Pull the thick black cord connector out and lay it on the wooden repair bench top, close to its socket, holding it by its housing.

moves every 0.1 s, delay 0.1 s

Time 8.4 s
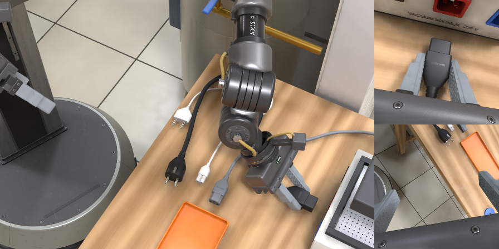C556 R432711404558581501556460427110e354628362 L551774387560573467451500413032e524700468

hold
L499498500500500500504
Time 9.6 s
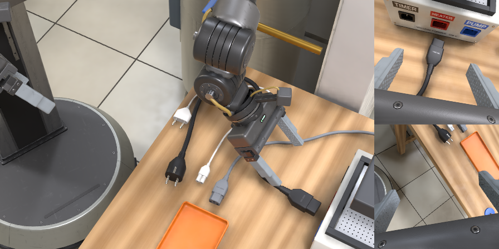C556 R431711404558581501556460427110e354628362 L542747393560573466451499413088e527681468

hold
L501500500
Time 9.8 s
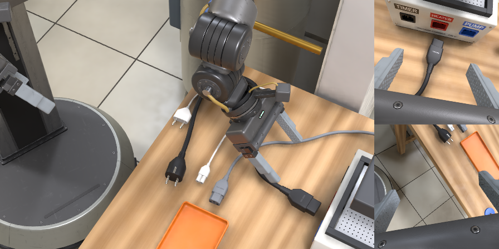C556 R431711404558581501556460427110e354628362 L541745393560573467451500413088e526679468

hold
hold
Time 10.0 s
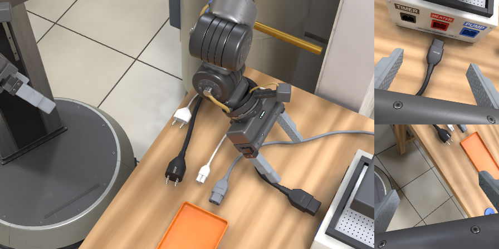C556 R432711404558581501556460427110e354628362 L541746393560573467452500413088e526679468

hold
hold
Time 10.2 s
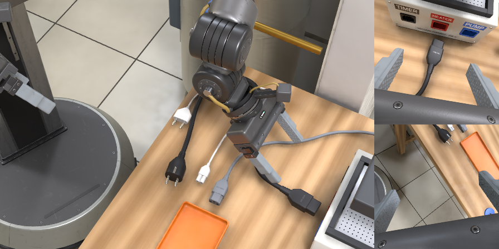C556 R432711404558581501556460427110e354628362 L541745393560573467452500413088e526679468

hold
hold
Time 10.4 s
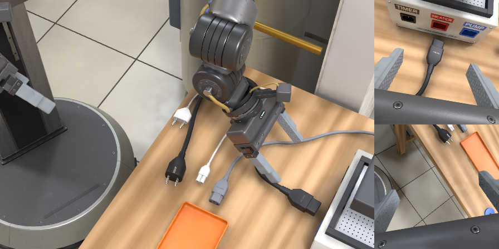C556 R432711404558581501556460427110e354628362 L541745393560573467452500412088e526679468

hold
hold
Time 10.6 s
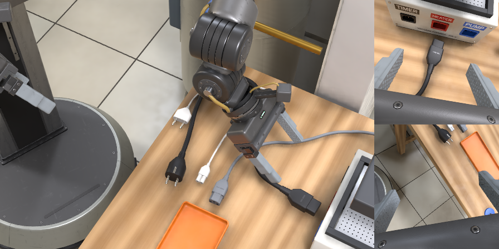C556 R432711404558581501556460427110e354628362 L541745393560573467452500412088e526679468

done
